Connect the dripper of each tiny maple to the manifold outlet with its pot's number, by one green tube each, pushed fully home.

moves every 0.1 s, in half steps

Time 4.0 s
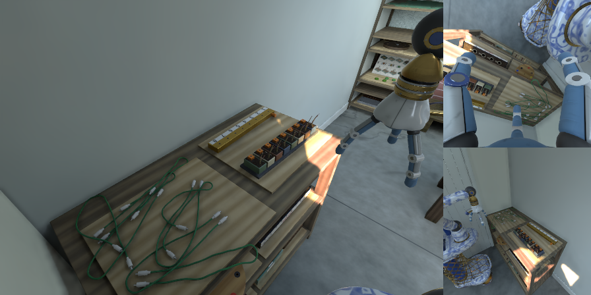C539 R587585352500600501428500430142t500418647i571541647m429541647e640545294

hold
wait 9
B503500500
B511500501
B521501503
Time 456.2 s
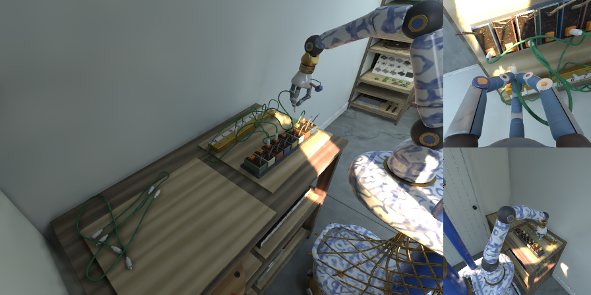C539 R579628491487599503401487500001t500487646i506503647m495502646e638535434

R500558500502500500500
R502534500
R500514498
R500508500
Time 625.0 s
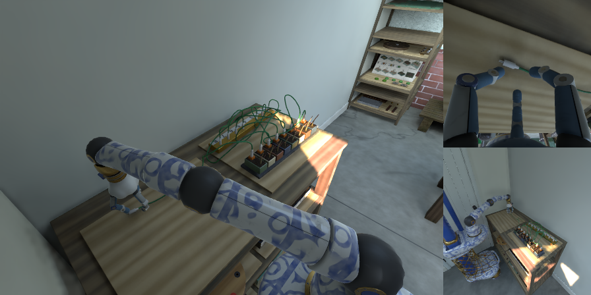C539 R424658377509599506583489554049t500467646i528516647m472516647e489589332

Rt500492500i497498501
Rt500493500i497498501m503498501
Rt500494500i497498501m503498501
Rt500496500i496498501m503498501
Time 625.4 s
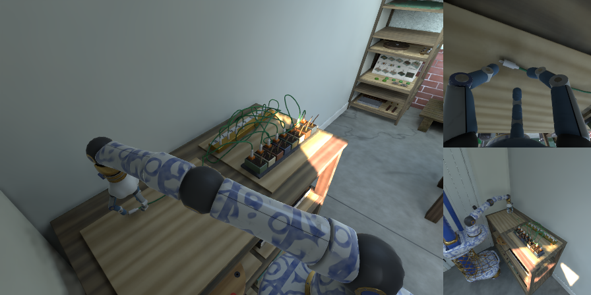C539 R424657377509599506583489554050t500455647i524513648m476514648e489589332

Ri495498500m504498500
Ri495497499m505497500
Ri494497498m505497499
Ri494497499m505497499
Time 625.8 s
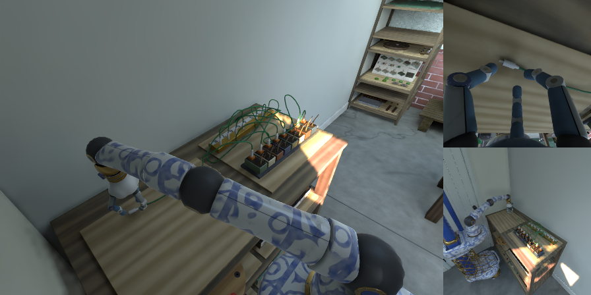C539 R424657377509599506583489554043t500453647i518511648m481511648e489589333

Ri495497499m506497499
Rm505497499
hold
Rm501499499
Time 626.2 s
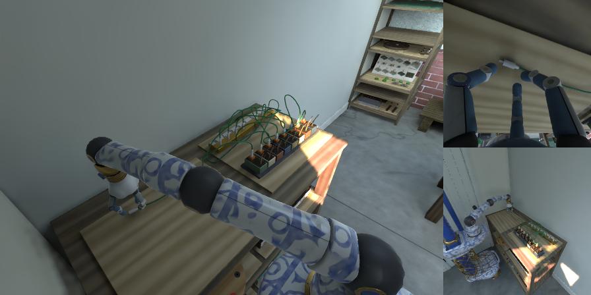C539 R424657377509599506583489554035t500454647i513508647m487507646e489589333

hold
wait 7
R501506508495496506500
R501514516491492511500
R504518520491492513500
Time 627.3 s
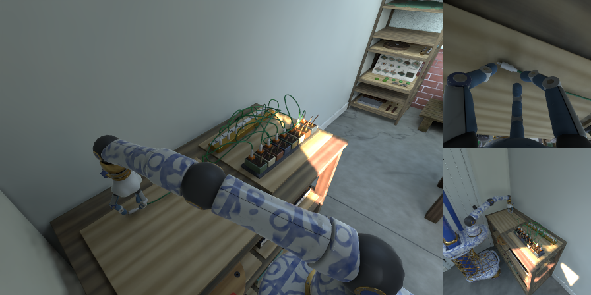C539 R424660379504600502582496557035t500454647i513508647m487507646e490588334

R501516516493492513500
R501512508
R500512502498498502500
R498508500
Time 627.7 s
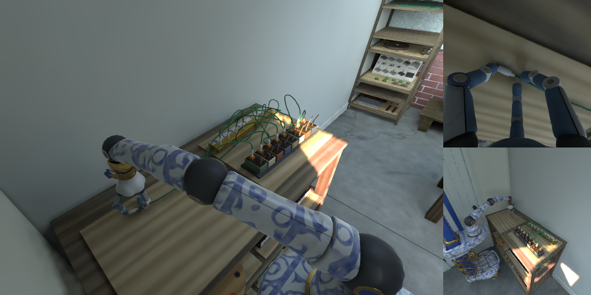C539 R424662380499600499580501560035t500454647i513508647m487507646e491586335

R498506500
R498504498t500499499
R498504496
R498504498
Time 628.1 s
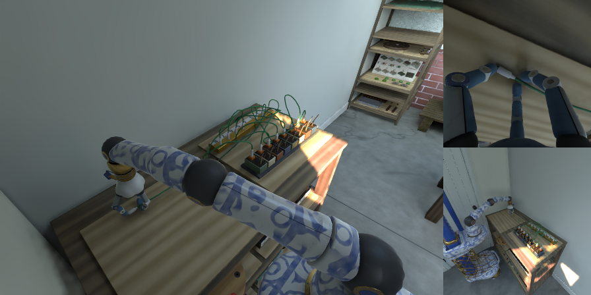C539 R424663380499600499580501560036t500453646i513508647m487507646e491587336

R498502498
hold
Rt500501501
R500502500t500502501
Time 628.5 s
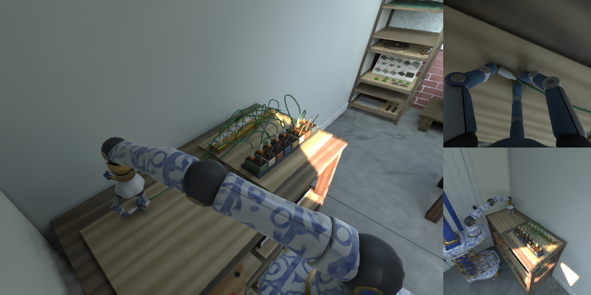C539 R423663380499600499580501560036t500453647i513508647m487507646e491587336

Rt500503501
R500500500t500503501
hold
R502500500500500500500t500502500
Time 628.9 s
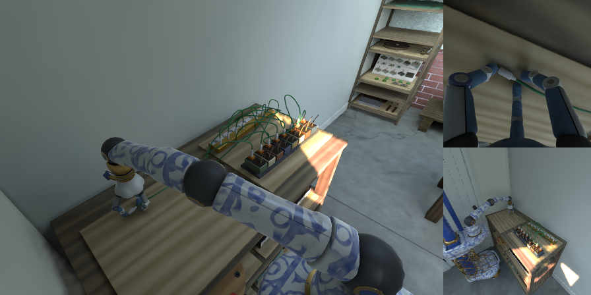C539 R423663380499600499580501560035t500454648i513508647m487507646e491587336

Rt500502499
Rt500501498
Rt500500497
Rt500498498
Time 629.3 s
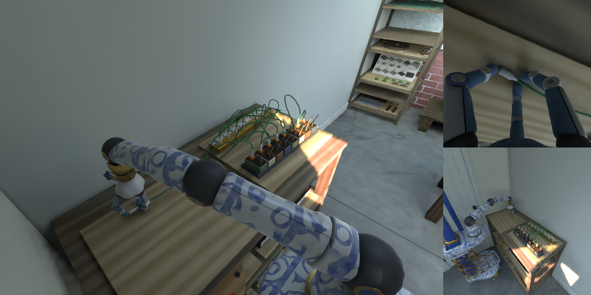C539 R424664380499600499580501560034t500455646i513508647m487507646e491587336

Rt500497499
Rt500498501
Rt500500502
hold
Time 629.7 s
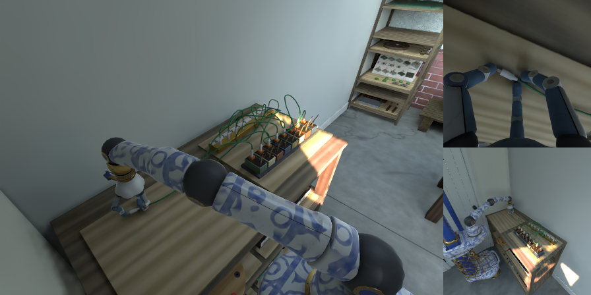C539 R424664380499600499580501560036t500452646i513508647m487507646e491587336

hold
hold
hold
R500494500
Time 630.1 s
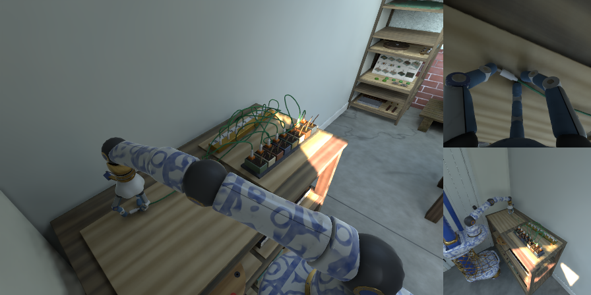C539 R424664380499600499580501560036t500453647i513508647m487507646e491587335

R500488502
R504486504
R509488507
R508492505
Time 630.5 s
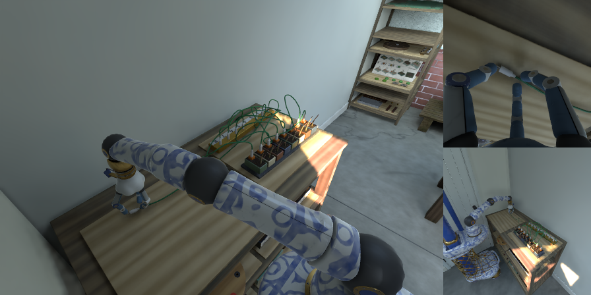C539 R424661381499600499580501560035t500453647i513508647m487507646e492586336

hold
hold
hold
R508500501500508500500
R514500503500514500500
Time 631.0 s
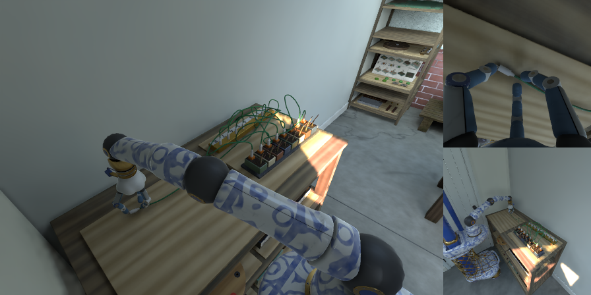C539 R425661381499600499581501558035t500453647i513508647m487507646e492584335

R510502503
R504506500500504500500
R500508500
R498504498
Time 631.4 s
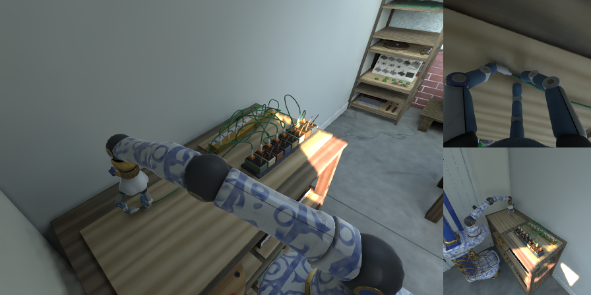C539 R427662381499600499584501554035t500453647i513508647m487507646e492583335

R498504498
R498506498
R498506498t500501500
R498506498
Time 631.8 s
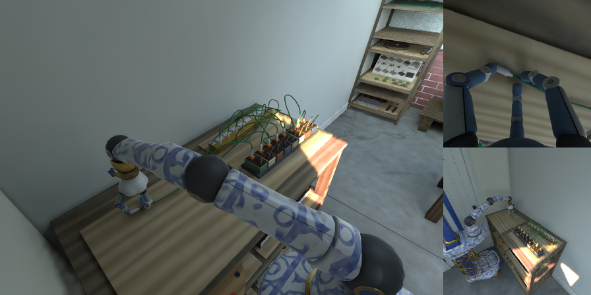C539 R426663381499600499584501554035t500453647i513508647m487507646e492584335

R498506498
hold
hold
R500504500
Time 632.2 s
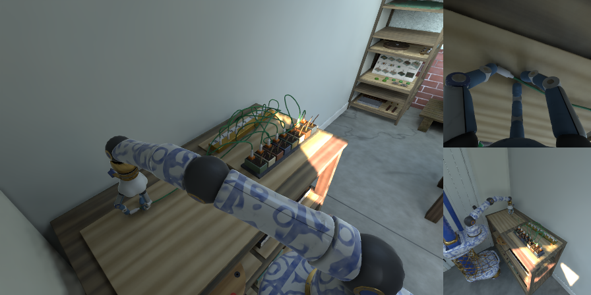C539 R426663380499600499584502554035t500454646i513508647m487507646e492584335

Rt500500501
hold
hold
hold
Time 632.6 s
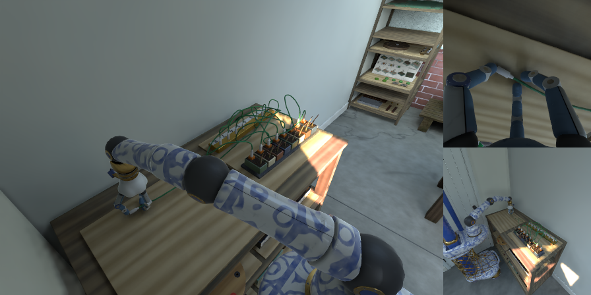C539 R425663380498600499584502554036t500453647i513508647m487507646e492584335

Rt500502500
hold
Rt500503499
hold
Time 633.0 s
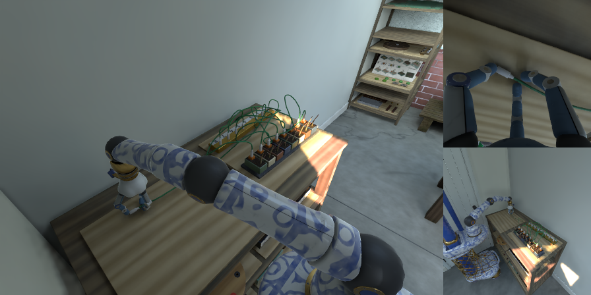C539 R425663380498600499584502554035t500453647i513508647m487507646e492584335

R500498500t500503499
R500492500t500502499
R500488500t500501500
R496486498t500499501
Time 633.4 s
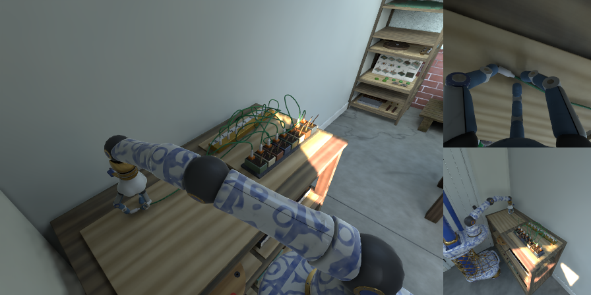C539 R425662380499600499584501554034t500456646i513508647m487507646e492584335

R496490496t500498501
hold
Rt500499500
hold
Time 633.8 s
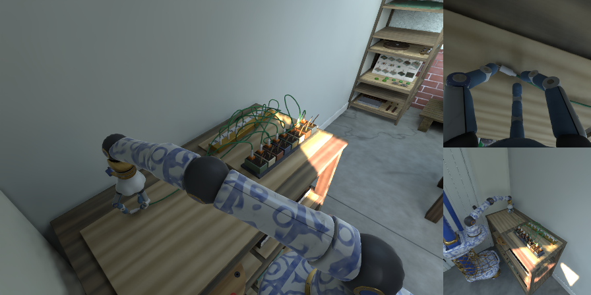C539 R425661380499600499584501554035t500454647i513508647m487507646e492584335

hold
R502504500
R504508500
R504508500
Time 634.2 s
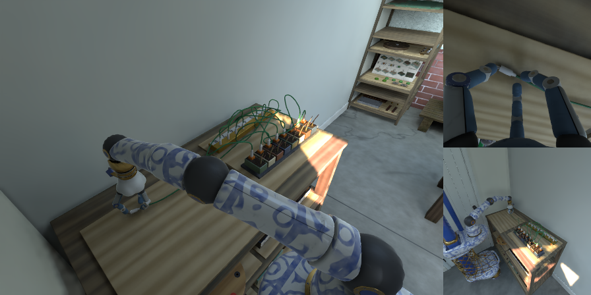C539 R425661380499600499584501554035t500453647i513508647m487507646e492584335

R502506500
R500504500
R500504500
R500504500
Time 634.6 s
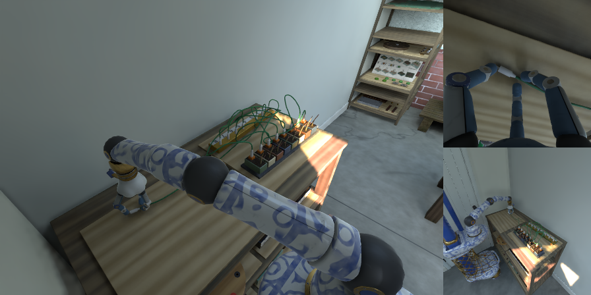C539 R425663380499600499584501554035t500453647i513508647m487507646e492584335

hold
R498502498
R498504498
hold
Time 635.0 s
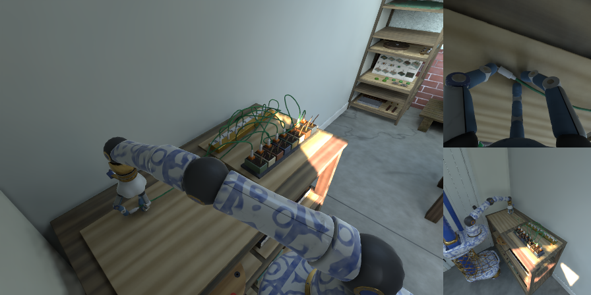C539 R425663379499600499584501554035t500453647i513508647m487507646e491585334

hold
Rt500501500
hold
hold
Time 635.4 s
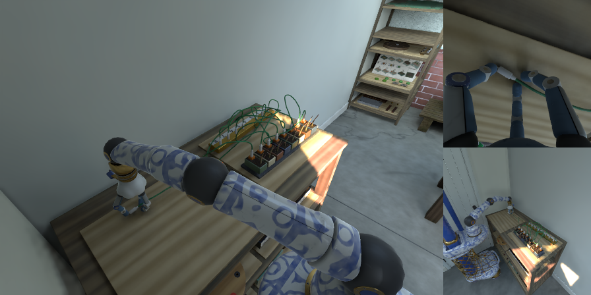C539 R425664379499600499584501554035t500453647i513508647m487507646e491585334

hold
Ri494496499m506497500
hold
Ri495497500
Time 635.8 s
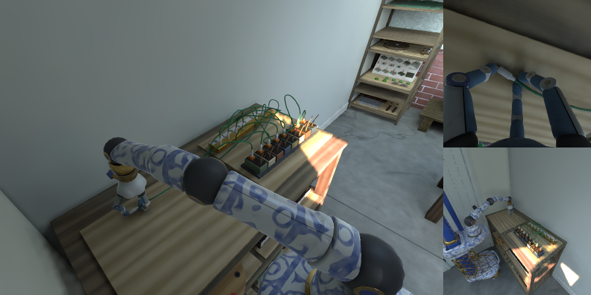C539 R425663379499600499584501554028t500453647i509505646m491505647e491585335

Rt500501501m503498500
hold
hold
Rt500501500
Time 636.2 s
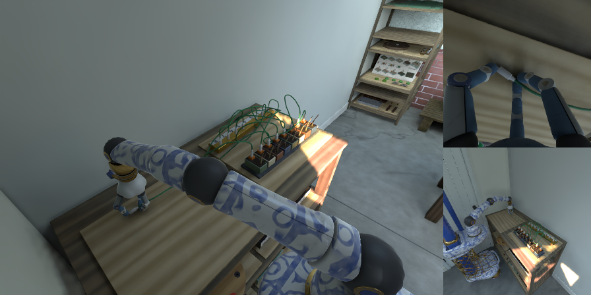C539 R425663379499600499584501554027t500453647i508504647m492504647e491585334

Rt500501499
Rt500501498
Rt500501498
Rt500501498
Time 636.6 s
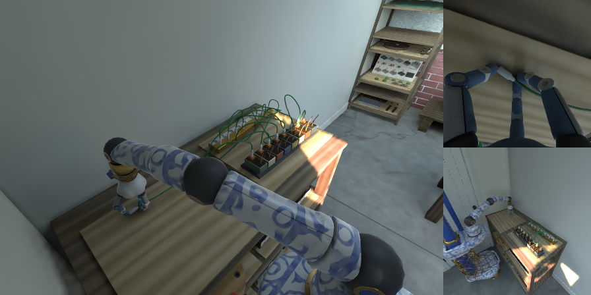C539 R425664379499600499584501554026t500454646i508504647m493504647e491585335

Rt500501500
hold
R502498500498500502500t500500503
R504496502490500519500t500502503
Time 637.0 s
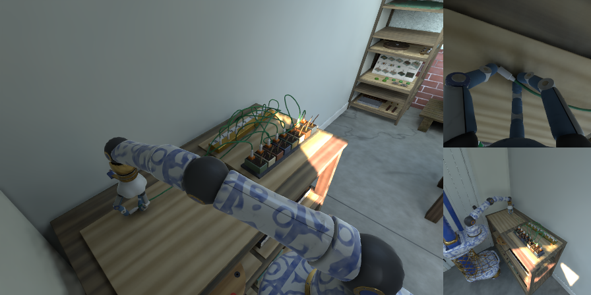C539 R425663379497600498584504554026t500454647i508504647m493504647e492584335

R506492503481498536500e533432513
R510494505472498551500t500500501
R510500505467498559500t500498499
R510502505467498561500t500498498
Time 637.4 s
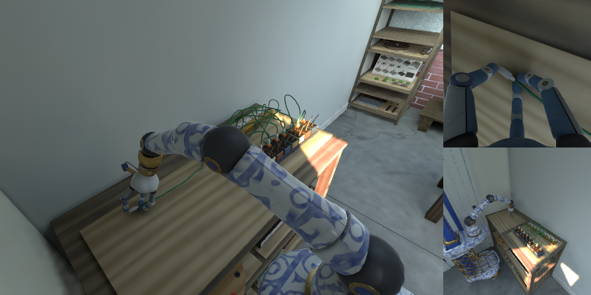C539 R426663380461590478574544550026t500454648i508504647m493504647e502571342

R510502505469498557500
R506502503476498546500
R504502504481498536500
R502500502488498521500
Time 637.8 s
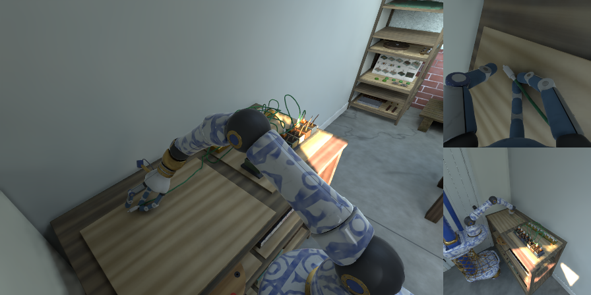C539 R426663380437570465556571542026t500453646i508504647m493504647e514570356

R502500502493498511500
hold
R500500500498500502500
hold
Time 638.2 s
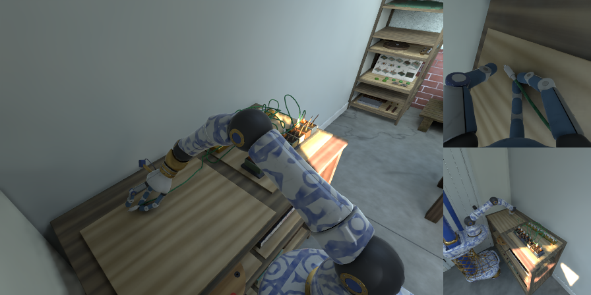C539 R426662380435567463553574541026t500453646i508504647m493504647e515571359

hold
hold
Rt500508500
Rt500503502
Rt500503502
